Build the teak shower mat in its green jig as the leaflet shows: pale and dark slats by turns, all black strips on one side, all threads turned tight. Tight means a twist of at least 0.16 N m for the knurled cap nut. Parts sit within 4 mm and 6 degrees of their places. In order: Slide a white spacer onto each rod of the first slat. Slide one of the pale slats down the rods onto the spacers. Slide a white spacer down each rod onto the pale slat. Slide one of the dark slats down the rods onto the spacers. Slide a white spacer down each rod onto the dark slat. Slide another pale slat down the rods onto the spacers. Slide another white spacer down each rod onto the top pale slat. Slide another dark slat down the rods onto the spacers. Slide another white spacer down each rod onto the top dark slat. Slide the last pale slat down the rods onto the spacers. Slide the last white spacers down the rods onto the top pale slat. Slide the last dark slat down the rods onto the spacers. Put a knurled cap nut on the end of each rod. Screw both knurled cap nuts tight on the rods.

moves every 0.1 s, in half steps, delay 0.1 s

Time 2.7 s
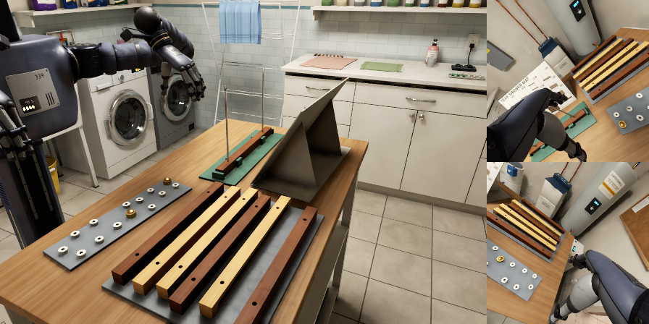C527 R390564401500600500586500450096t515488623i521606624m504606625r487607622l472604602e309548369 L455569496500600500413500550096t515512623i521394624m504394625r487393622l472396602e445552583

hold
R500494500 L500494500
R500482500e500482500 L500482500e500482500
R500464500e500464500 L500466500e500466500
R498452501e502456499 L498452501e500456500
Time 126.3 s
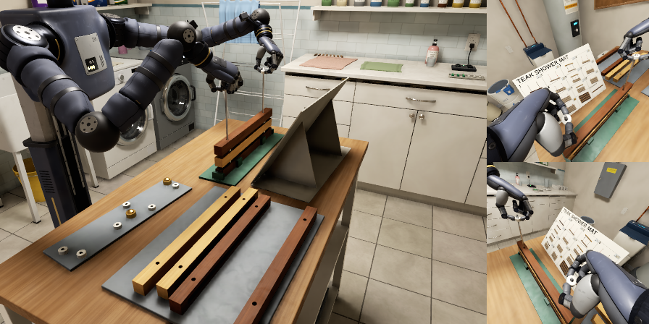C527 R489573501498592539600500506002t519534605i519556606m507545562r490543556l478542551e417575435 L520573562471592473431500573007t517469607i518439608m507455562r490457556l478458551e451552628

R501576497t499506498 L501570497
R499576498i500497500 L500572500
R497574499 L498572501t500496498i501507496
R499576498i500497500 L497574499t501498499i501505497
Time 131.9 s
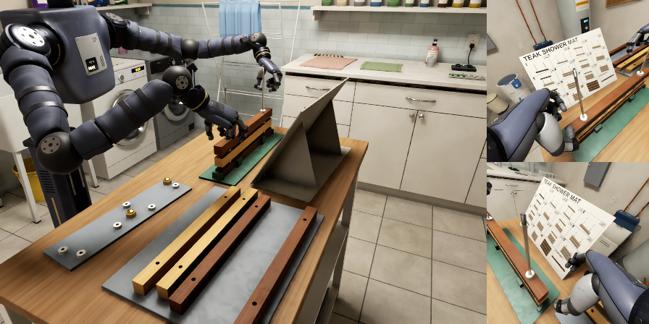C527 R488595472502595532600500493060t515510624i523585626m506585625r490540566l479539560e396579421 L520588575480591464423508563019t517477606i517429607m507456574r490460566l479461559e439560643

R468518405487516501500t500510500i500489500m500488500 L433452525489484494500
R463530409487514501500t500503499i500498499m500497499 L431454522489488494500
R457542416488512503500t501516497i499492499m500492498r500500498l500500498e432480461 L432454524490492496500
R455546421488512503500t500499500i500499500m500499500r500500501l501500500 L433454527492494497500
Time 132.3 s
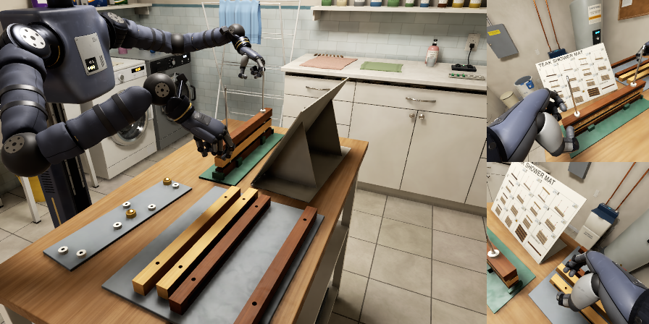C527 R480600451505597522598500481038t515521624i523575625m506574625r490540566l479539560e381576412 L505577580490589455417518553019t517477606i517429607m507456574r490460566l479461559e423554659

R455548421488512503500t501511498i500492499m500493499r500500499l500500499 L435456531494496496500
R465546419487516505500t500496501i501501500m500501501r500500501l500500501 L436456533494498496500
R479540411483522507500t500496501 L438458532494498496500
R494530416483524507500i500503501 L445462529495500498500
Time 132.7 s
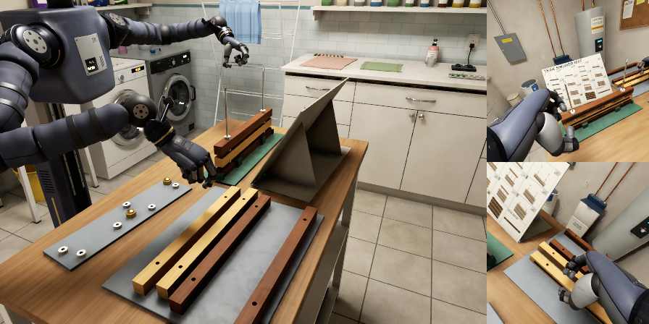C527 R471610433503599512595501470027t516527623i524570625m506570625r490540565l479539559e370572407 L491567587495587450416523549019t517477606i517429607m507456574r490460566l479461559e407543669

R505518427485524506500 L455470523495500498500
R510510446487518505500 L468478517
R510504466491512504500 L481486512
R506502482494508502500 L490492506
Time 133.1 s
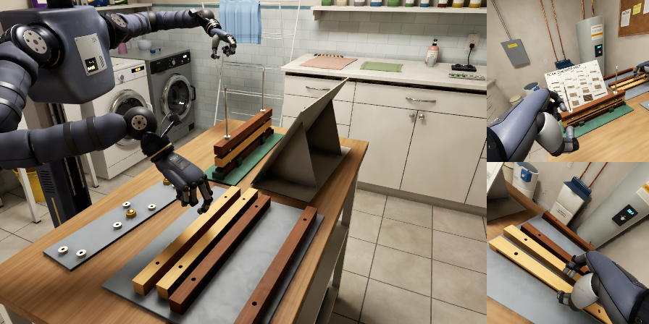C527 R472614418500600502589501455034t515522624i524572625m506571625r490540566l479539560e372572408 L482560592497585448416526548019t517477606i517429607m507456574r490460566l479461559e397532672

L496498502500500500500
R502500499
hold
hold
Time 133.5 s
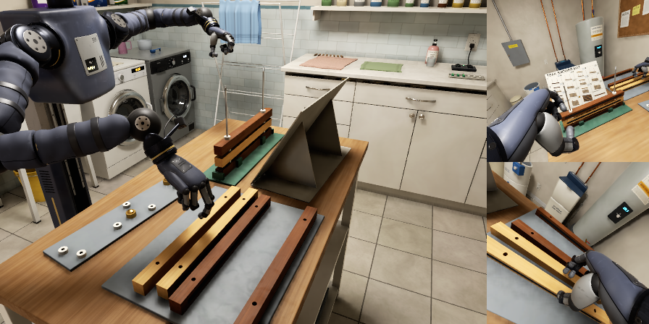C527 R473614416499600500588501453034t515522624i523572625m506571625r490540566l479539560e373573408 L481560592497585448416526548019t517477606i517429607m507456574r490460566l479461559e396532672

hold
R498514501
R496530502499500498500 L498500501
R496542502
R496546502
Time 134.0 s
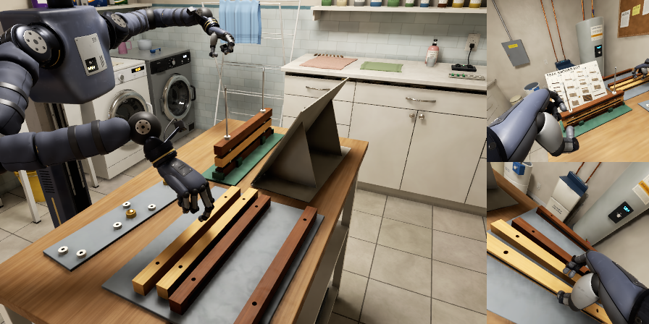C527 R472618417500600500588500453034t515522624i523572625m506571625r490540566l479539560e372574409 L481560592497585448416526548019t517477606i517429607m507456574r490460566l479461559e396531672

R497538503
R497526503
R496516502
R494512502
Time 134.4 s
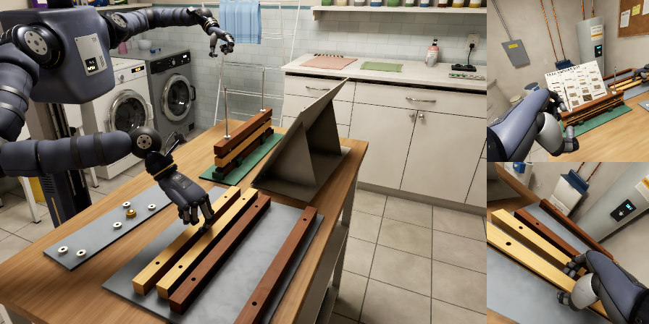C527 R472626417500600500588500453034t515522624i524572626m506572625r490540566l479539560e371577410 L481560592497585448416526548019t517477606i517429607m507456574r490460566l479461559e396531672

hold
Ri500499500
Rm501498500
hold
Rt500505500m500496500
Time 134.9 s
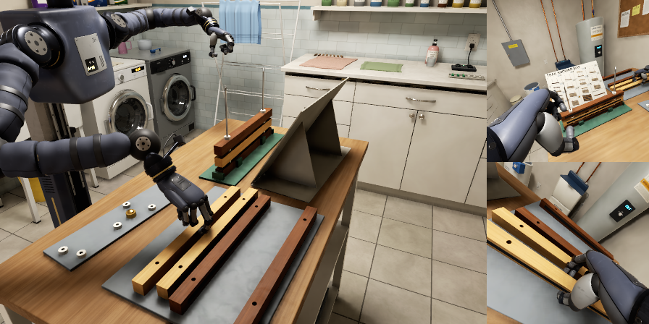C527 R471626417501600499588498453035t515522624i524572626m506572625r490540566l479539560e370577410 L481560592497585448416526548019t517477606i517429607m507456574r490460566l479461559e396531672

Rm500495500
Rt500505500m500499500
Rt500504500m500501500
Rt500504500
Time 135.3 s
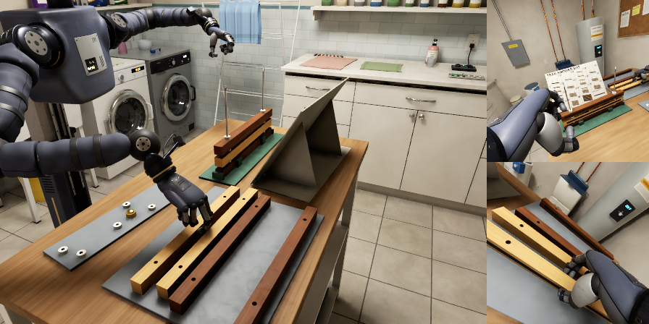C527 R471626417501600499588499453027t515528624i524571626m506570625r490540566l479539560e370577410 L481560592497585448416526548019t517477606i517429607m507456574r490460566l479461559e396531672

Rt500504500
Rt500504500
Rt501512496i499493498m500494498r500500499l500500499
Rt502526489i499485496m499486495r500500497l501500497
Rt504536482i498480494m499481492
Rt504535483m499482493r500500497l501501497
Rr500500497l501500498
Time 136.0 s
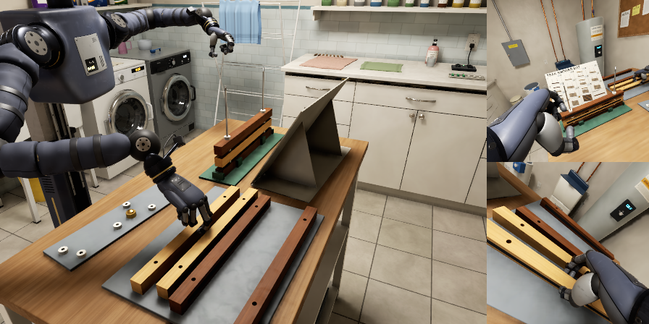C527 R471626417501600499588499453022t515532624i523569625m506569624r490540563l479539556e370577410 L481560592497585448416526548019t517477606i517429607m507456574r490460566l479461559e396531672

Rl500500498
Rr500500497l500500498
hold
Rr500501498l501499500
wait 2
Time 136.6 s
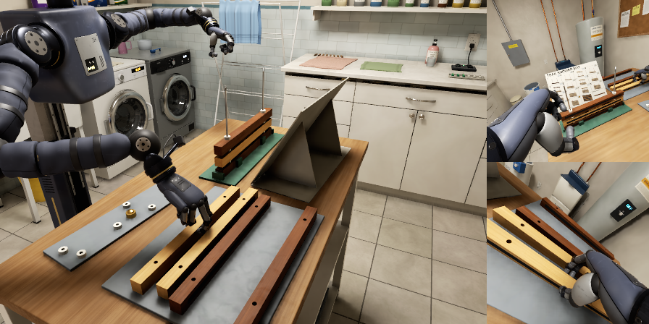C527 R471626417501600500588499453022t515532624i523569625m506569624r491541559l479539554e370577410 L481560592497585448416526548019t517477606i517429607m507456574r490460566l479461559e396531672

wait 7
R502486499
R502468499
R502446499
R500430504
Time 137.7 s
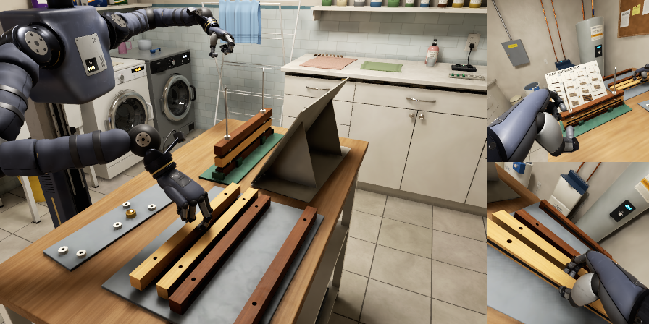C527 R471620417500600500588500453022t515532624i523569625m506569625r491541559l479539554e371575409 L481560592497585448416526548019t517477606i517429607m507456574r490460566l479461559e396531672

R504422520
R511422539500498500500e530486499
R518426560e546494507
R523426573
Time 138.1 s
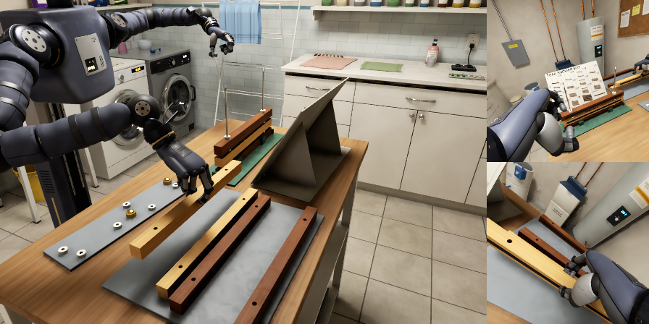C527 R474604425501600500589499454022t515532624i523569625m506569625r491541559l479539554e377572409 L481560592497585448416526548019t517477606i517429607m507456574r490460566l479461559e396531672

R524424579500498500500
R524424579
R523426577
R524428579501498502500
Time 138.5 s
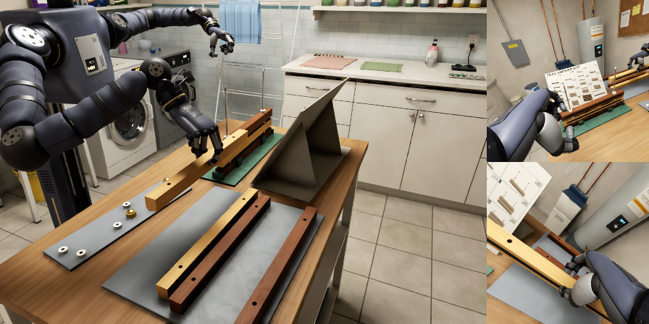C527 R479587442501600500589499454022t515532624i523569625m506569625r491541559l479539554e394572415 L481560592497585448416526548019t517477606i517429607m507456574r490460566l479461559e396531672

R524428581
R524430581500498500500
R525432583e578458542
R528432584e574432532
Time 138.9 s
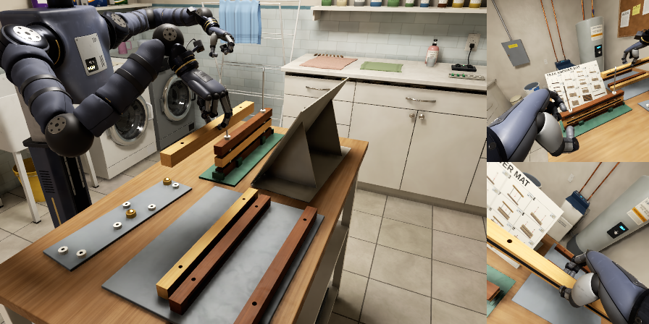C527 R485572461500600500590500456022t515532624i523569625m506569625r491541559l479539554e412567425 L481560592497585448416526548019t517477606i517429607m507456574r490460566l479461559e396531672

R528434584e569418532
R528438584e562414535
R529440586e555408540 L500498500
R530442589e549408545
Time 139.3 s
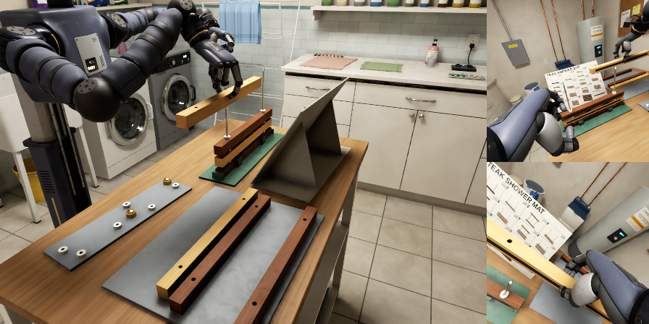C527 R491558479500600500590500455022t515532624i523569625m506569625r491541559l479539554e427547433 L481560592497585448416526548019t517477606i517429607m507456574r490460566l479461559e396531672

R529448592e543408552
R527458597e538412560 Le499500498
R525472602e530418568
R524484605e527434577
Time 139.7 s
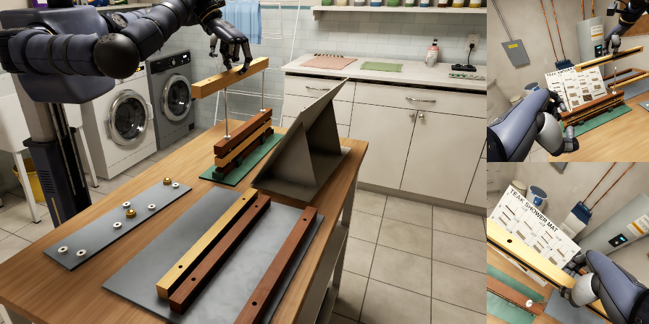C527 R498550501500600500590500455022t515532624i523569625m506569625r491541559l479539554e435528447 L481560592497585448416526548019t517477606i517429607m507456574r490460566l479461559e396532672

R522494606e523448583
R521504604e520466587
R518512592
R517516577
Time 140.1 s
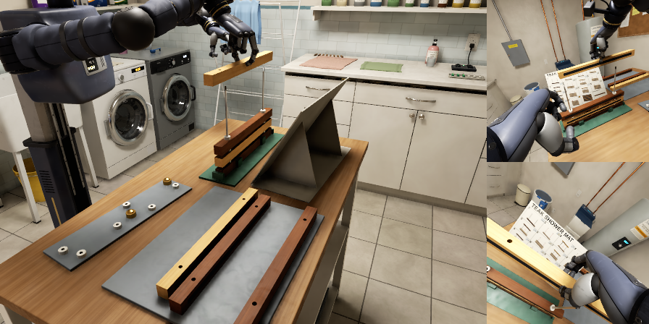C527 R502550524500600500590500455022t515532624i523569625m506569625r491541559l479539554e440520466 L481560592497585448416526548019t517477606i517429607m507456574r490460566l479461559e396531672

R512518551e507502549
R509516527e502496525
R503508507e499490507
Re497488499
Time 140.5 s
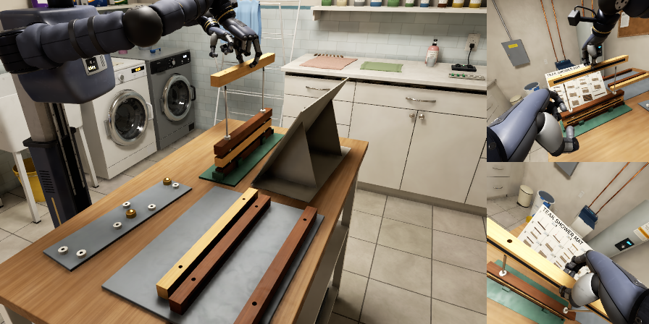C527 R505554531500600500590500455022t515532624i523569625m506569625r491541559l479539554e441520474 L481560592497585448416526548019t517477606i517429607m507456574r490460566l479461559e396531672

hold
R500498500
hold
hold
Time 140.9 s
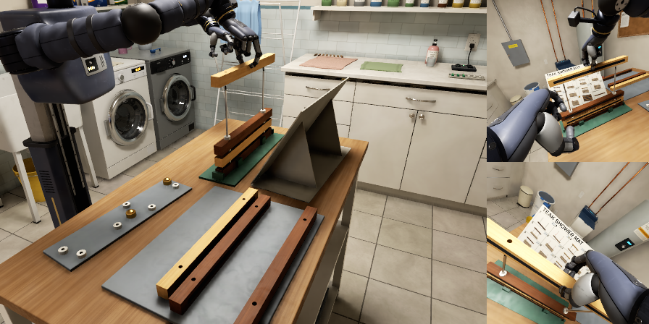C527 R505554531500600500590500455022t515532624i523569625m506569625r491541559l479539554e441519474 L481560592497585448416526548019t517477606i517429607m507456574r490460566l479461559e396531672

hold
hold
R496504502499500498500
R493510503499498498500
R494512502
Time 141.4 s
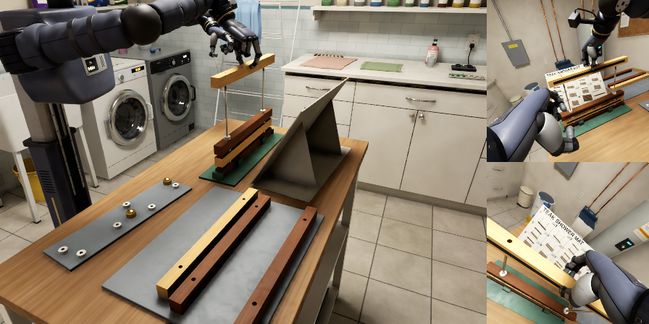C527 R504555532501600500590499456022t515532624i523569625m506569625r491541559l479539554e441520473 L481560592497585448416526548019t517477606i517429607m507456574r490460566l479461559e396531672

R500510500
R500508500
R499508498
hold
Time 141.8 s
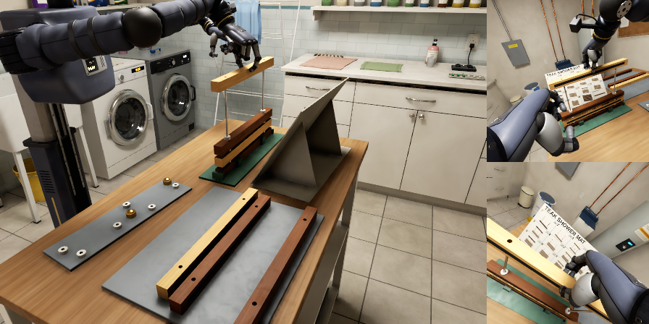C527 R504558532501600500590499456022t515532624i523569625m506569625r491541559l479539554e441521473 L481560592497585448416526548019t517477606i517429607m507456574r490460566l479461559e396531672

hold
R498498501
hold
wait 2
R499506498
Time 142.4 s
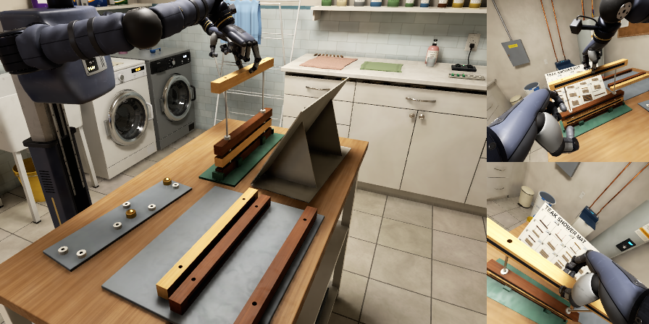C527 R504558532501600500590499456022t515532624i523569625m506569625r491541559l479539554e441521473 L481560592497585448416526548019t517477606i517429607m507456574r490460566l479461559e396531672

R499512498499500498500
R499514498
R500510500
R498506501
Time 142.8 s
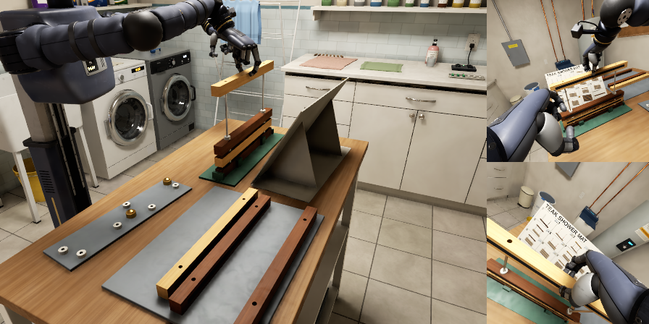C527 R504561532502600499590498456022t515532624i523569625m506569625r491541559l479539554e442523472 L481560592497585448416526548019t517477606i517429607m507456574r490460566l479461559e396531672

hold
hold
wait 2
R499512498
R500528500
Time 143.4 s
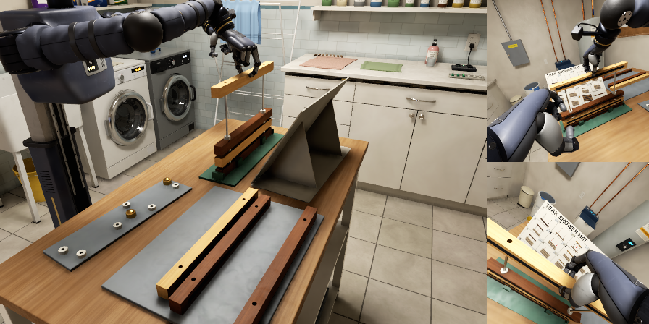C527 R504562532502600499590498456022t515532624i523569625m506569625r491541559l479539554e442524472 L481560592497585448416526548019t517477606i517429607m507456574r490460566l479461559e396531672

R500548500
R500560500
R499566498e502532495
R498566501e501530497
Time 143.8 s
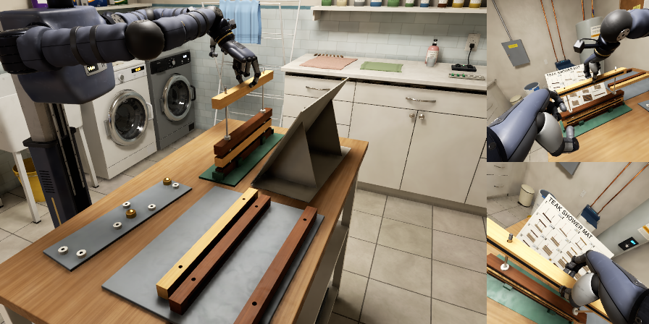C527 R504573532501600499590498456022t515532624i523569625m506569625r491541559l479539554e442530471 L481560592497585448416526548019t517477606i517429607m507456574r490460566l479461559e396531672

R498566501e502532499
R498566501e500534500
R500562500e498534501
R500554500e498530501 Le500500500
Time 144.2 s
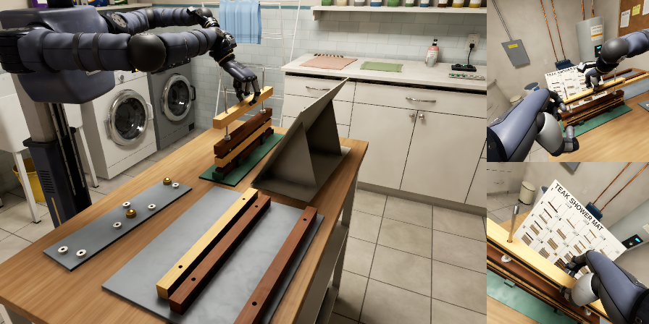C527 R504589532501600499590498456022t515532624i523569625m506569625r491541559l479539554e442538471 L481560592497585448416526548019t517477606i517429607m507456574r490460566l479461559e396530672

R497538499e500518500
R497522499e500512500 Le500508500
R500506500
hold
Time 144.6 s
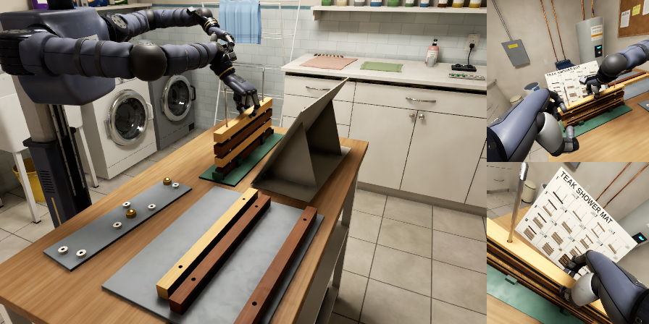C527 R504596532502600499590498456022t515532624i523569625m506569625r491541559l479539554e442541472 L481560592497585448416526548019t517477606i517429607m507456574r490460566l479461559e396531672

hold
hold
Rt503528488i498485496m500485495l500499500
Rt501511497i499494499m500494499l500499500
Rt500499500i500501500m500501500l500501500
